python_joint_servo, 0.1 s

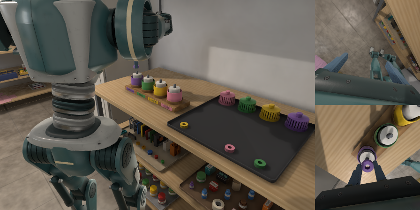R joints 87 6 -97 49 -87 82 -63, 589 -50 156, 0 0 -100, -96 -28 0, 33. L joints -20 116 22 137 -73 73 -126, 302 285 257, 0 0 -100, 0 -100 0, 110. Torso joints 469. Base. Camera -576 -379 502, 88 16 -45, 16 -99 -2
right.servo_j([1.515, 0.100, -1.696, 0.857, -1.526, 1.437, -1.102])
right.gripper.move(0.033)
left.servo_j([-0.356, 2.018, 0.386, 2.390, -1.280, 1.267, -2.204])
left.gripper.move(0.110)
torso.move(0.469)
base.move(0.000, 0.000, 0.000)

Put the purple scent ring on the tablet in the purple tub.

right.servo_j([1.513, 0.097, -1.698, 0.849, -1.530, 1.433, -1.107])
right.gripper.move(0.027)
left.servo_j([-0.356, 2.017, 0.386, 2.389, -1.280, 1.267, -2.204])
